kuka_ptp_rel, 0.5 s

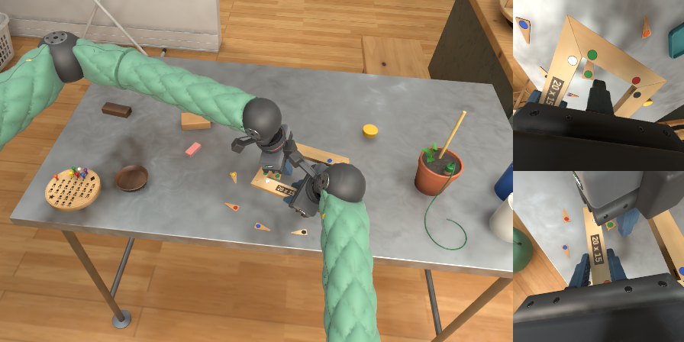R joints 74 26 -66 88 -84 74 -65, 859 69 107, -2 61 -79, 85 42 30, 30. L joints 96 40 -95 98 78 -73 12, 893 142 99, 36 -8 -93, 71 67 22, 0. Torso joints 584. Camera 461 -371 867, 36 54 -76, 85 -53 2

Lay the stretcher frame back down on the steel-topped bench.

R: GRIP(0.5)
L: PTP_REL {A1 0.03, A2 -0.41, A3 0.54, A4 1.47, A5 -0.14, A6 -1.23, A7 6.28}
L: GRIP(24.0)
